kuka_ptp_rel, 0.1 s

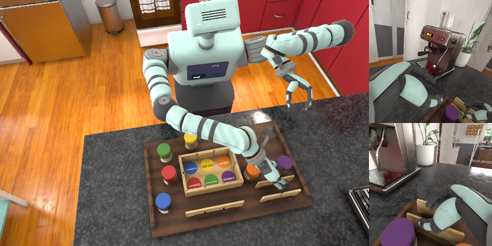R joints 113 23 -74 57 -112 49 -117, 673 170 96, -5 68 -73, 100 7 0, 28, tips 13 19 104, 18 59 105, 4 60 105. L joints 136 88 -81 136 -156 122 -61, 506 232 244, 79 -29 -54, -35 -94 0, 27, tips 13 -20 104, 18 -59 105, 3 -59 105. Torso joints 141. Base. Camera 928 -144 856, -56 1 -83, 10 99 -5

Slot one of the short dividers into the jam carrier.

R: PTP_REL {A1 -0.89, A2 -0.20, A3 -0.33, A4 0.23, A5 -0.63, A6 -0.94, A7 0.74}
R: GRIP(26.4)
R: SET_index({index_x 0.0, index_y -2.3, index_z 0.7})
R: SET_middle({middle_x 0.0, middle_y -2.8, middle_z -0.2})
L: GRIP(27.0)
